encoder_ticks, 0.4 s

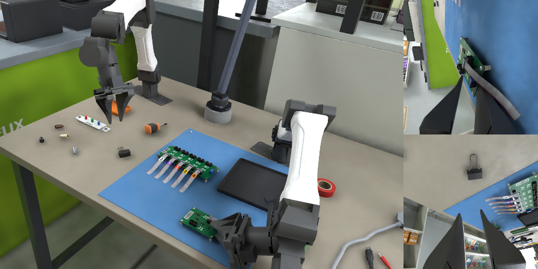R joints 29 22 79 59 71 -41, 417 -70 120, 12 45 -89, -96 28 1, 29. L joints -27 52 76 68 25 -23, 461 340 20, 31 -86 -40, -4 41 -91, 24. Camera 958 631 622, -69 -50 -52, -63 77 9
2376,2301,2941,2723,2851,1581,29,1739,2639,2909,2827,2329,1781,24

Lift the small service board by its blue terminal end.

2396,2310,2933,2706,2834,1541,29,1752,2635,2925,2805,2311,1800,24
